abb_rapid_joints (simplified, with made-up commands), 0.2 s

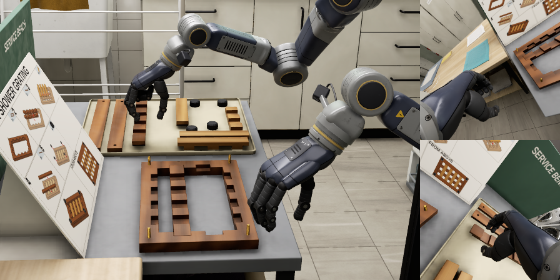R joints 60 42 -62 93 27 -75 18, 548 -324 958, 0 0 -100, 99 -14 0, 41, tips 15 19 124, 24 75 125, 6 75 125, -10 40 65, -22 39 59. L joints -93 -46 105 123 43 -87 17, 417 308 1025, 0 0 -100, -100 0 0, 41, tips 15 -19 124, 21 -75 125, 4 -75 125, -12 -75 122, -27 -78 109. Torso joints 657. Base. Camera 733 1140 1545, -21 -89 -41, -98 22 2
T_ROB_R: MoveAbsJ [59.5,42.0,-62.1,92.6,27.3,-75.2,18.4], v10, fine, tool0;
T_ROB_R: g_MoveTo 40.5;
T_ROB_R: Set_thumb [14.5,19.0,124.1];
T_ROB_R: Set_index [23.8,74.5,125.3];
T_ROB_R: Set_middle [5.9,74.5,125.4];
T_ROB_R: Set_ring [-9.7,40.4,65.5];
T_ROB_R: Set_little [-21.6,38.6,59.2];
T_ROB_L: MoveAbsJ [-93.5,-46.0,104.6,122.6,43.2,-86.6,16.9], v10, fine, tool0;
T_ROB_L: g_MoveTo 40.9;
T_ROB_L: Set_thumb [15.3,-18.8,124.1];
T_ROB_L: Set_index [21.0,-74.6,125.3];
T_ROB_L: Set_middle [4.1,-74.6,125.2];
T_ROB_L: Set_ring [-12.4,-75.4,121.7];
T_ROB_L: Set_little [-27.5,-77.6,108.8];
Set_torso [656.8];
Set_base [0.0,0.0,0.0];

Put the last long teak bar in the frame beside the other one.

T_ROB_R: MoveAbsJ [63.3,44.6,-59.8,87.0,32.7,-71.9,10.6], v300, fine, tool0;
T_ROB_R: Set_thumb [14.7,18.7,124.1];
T_ROB_R: Set_index [23.8,74.6,125.3];
T_ROB_R: Set_middle [5.8,74.6,125.4];
T_ROB_R: Set_ring [-9.8,40.4,65.4];
T_ROB_R: Set_little [-21.2,38.4,58.6];
T_ROB_L: g_MoveTo 41.1;
T_ROB_L: Set_thumb [15.4,-18.4,124.2];
T_ROB_L: Set_index [20.9,-75.1,125.4];
T_ROB_L: Set_middle [4.1,-74.6,125.4];
T_ROB_L: Set_ring [-12.5,-75.2,121.7];
T_ROB_L: Set_little [-27.4,-77.4,108.8];
Set_base [-0.1,0.0,0.0];
